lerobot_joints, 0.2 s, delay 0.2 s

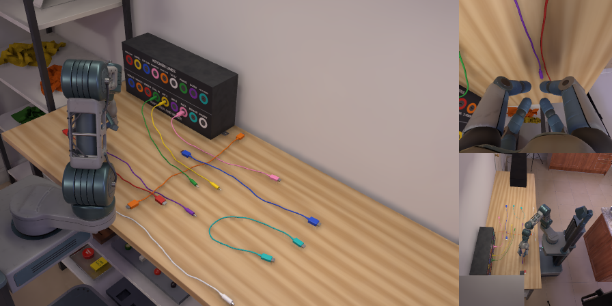R joints 59 -97 12 115 -20 27 -70, 423 214 108, 11 48 -87, -55 76 35, 31, tips 0 -24 157, 24 0 157, 0 25 157, -24 0 158. Torso joints 576. Base. Camera -324 -940 1026, 63 48 -62, 64 -77 5
{"j1.pos": 58.5, "j2.pos": -97.0, "j3.pos": 12.1, "j4.pos": 115.2, "j5.pos": -20.3, "j6.pos": 27.0, "j7.pos": -70.2, "grip.pos": 19, "thumb_x.pos": 0.0, "thumb_y.pos": -24.5, "thumb_z.pos": 157.2, "index_x.pos": 24.2, "index_y.pos": 0.0, "index_z.pos": 157.1, "middle_x.pos": 0.0, "middle_y.pos": 25.1, "middle_z.pos": 157.0, "ring_x.pos": -24.5, "ring_y.pos": 0.0, "ring_z.pos": 157.5, "t1.pos": 576.4, "forward.pos": 0.0, "left.pos": 0.0, "turn_left.pos": 0.0}

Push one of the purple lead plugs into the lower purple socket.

{"j1.pos": 52.3, "j2.pos": -94.7, "j3.pos": 18.3, "j4.pos": 110.8, "j5.pos": -21.8, "j6.pos": 27.2, "j7.pos": -73.7, "grip.pos": 19, "thumb_x.pos": 0.0, "thumb_y.pos": -24.5, "thumb_z.pos": 157.3, "index_x.pos": 24.2, "index_y.pos": 0.0, "index_z.pos": 157.5, "middle_x.pos": 0.0, "middle_y.pos": 25.3, "middle_z.pos": 156.9, "ring_x.pos": -25.0, "ring_y.pos": 0.0, "ring_z.pos": 157.3, "t1.pos": 576.4, "forward.pos": 0.2, "left.pos": 0.0, "turn_left.pos": 0.0}
